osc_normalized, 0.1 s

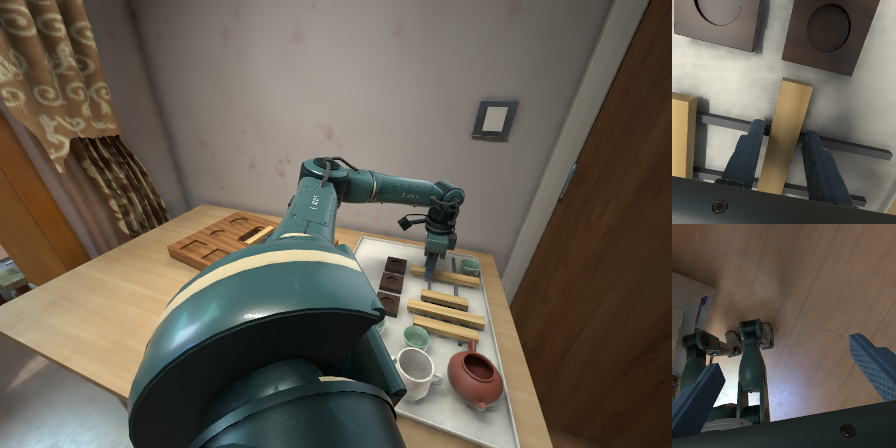R 336 -344 1115, 0 0 -100, 0 -100 0, 110. L 440 543 836, 0 1 -100, 57 82 0, 34. Base. Head 75 29. Camera 54 88 1268, 23 85 -48, 96 -27 0

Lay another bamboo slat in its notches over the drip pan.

[0.000, 0.000, 0.000, 0.000, 0.000, 0.000, -1.00, 0.000, 0.000, 0.000, 0.000, 0.000, 0.000, 0.38, 0.000, 0.000, 0.000, 0.000, 0.000]
